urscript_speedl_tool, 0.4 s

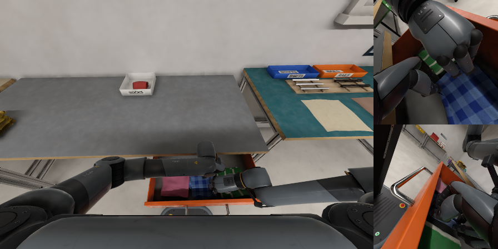R 136 679 120, -23 97 0, -97 -23 -1, 0, tips 15 35 124, 24 49 124, 6 51 125, -13 48 121. L 134 685 214, -23 97 0, -97 -23 0, 0, tips 17 -36 125, 24 -52 125, 6 -52 126, -13 -48 121. Base. Head 0 52. Camera 1386, 0 79 62, 100 0 0

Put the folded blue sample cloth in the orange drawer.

speedl(in_tool([-0.001, -0.008, 0.004, 0.03, 0.00, 0.01]), a=5) # right
rq_move(255) # right
set_thumb([0.000, 0.000, 0.000]) # right
set_index([0.000, 0.000, 0.000]) # right
set_middle([0.000, 0.000, 0.000]) # right
set_ring([0.000, 0.000, 0.000]) # right
speedl(in_tool([-0.001, -0.008, 0.004, 0.00, 0.00, 0.00]), a=5) # left
rq_move(255) # left
set_thumb([0.000, 0.000, 0.000]) # left
set_index([0.000, 0.000, 0.000]) # left
set_middle([0.000, 0.000, 0.000]) # left
set_ring([0.000, 0.000, 0.000]) # left
set_base([0.000, 0.000, 0.000])
set_head([0.00, 0.00])
